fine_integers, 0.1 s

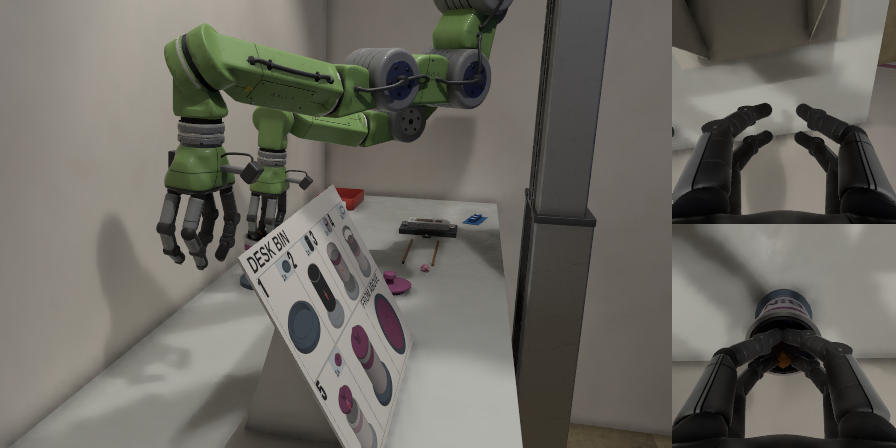R 482 157 112, 9 -1 -100, 0 100 -1, 0, tips 18 -8 144, 18 5 143, -18 15 147, -18 -16 147. L 416 610 211, 6 -1 -100, 21 98 0, 26, tips 19 21 146, 18 -21 147, -18 -21 147, -18 21 146. Base. Camera 61 1347 465, 21 -94 -26, -97 -22 2
48159,15744,11184,-17,30473,-87,0,1826,-764,14413,1842,490,14276,-1842,1505,14681,-1842,-1600,14662,41641,61050,21093,3189,30685,-14,2598,1882,2059,14620,1842,-2138,14663,-1842,-2123,14697,-1842,2110,14634,0,0,0

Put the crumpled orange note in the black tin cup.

48176,15658,11003,-35,30440,11,1472,1826,-1773,14611,1842,1698,14575,-1842,1659,14584,-1842,-1700,14562,41636,61017,21110,3189,30686,-16,2637,1880,2028,14615,1842,-2206,14714,-1842,-2113,14702,-1842,2160,14723,4,-16,-4
